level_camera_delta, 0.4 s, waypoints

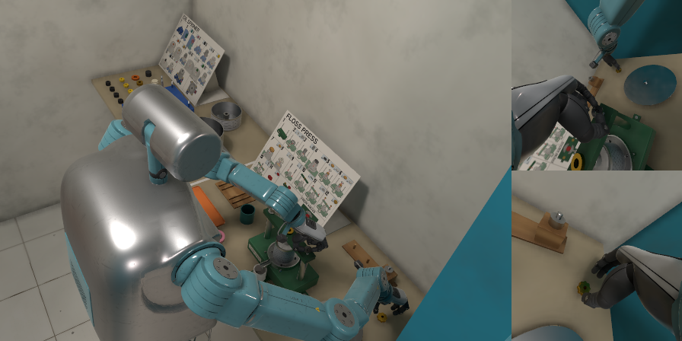R 519 1211 717, 0 100 0, 99 0 10, 44, tips 15 17 124, 24 76 125, 7 77 125. L 260 1070 815, 0 100 0, -100 0 -5, 9, tips 18 -29 107, 18 -62 107, 7 -44 68. Base. Camera 1264, 7 68 73, 100 -10 0

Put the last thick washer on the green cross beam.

R500500500t500500500i500500500m500500500 L500507500500500500497t500498499i501504499m500500500
